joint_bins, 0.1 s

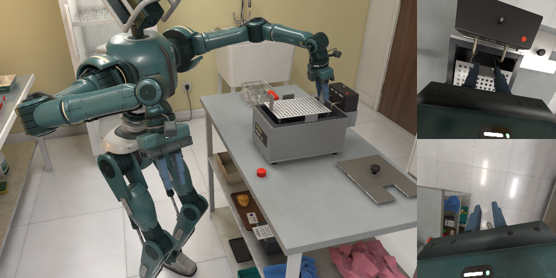R joints 114 71 -98 96 -96 92 46, 492 -443 289, 29 -16 -94, -39 -92 4, 24. L joints 103 43 -102 69 -93 86 71, 600 354 218, 17 17 -97, 72 -70 0, 32. Torso joints 437. Base. Camera 920 -959 779, -47 73 -50, 85 52 -3

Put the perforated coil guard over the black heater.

128 128 128 128 128 128 128 57 123 128 127 129 126 123 129 0 128 128 128 128
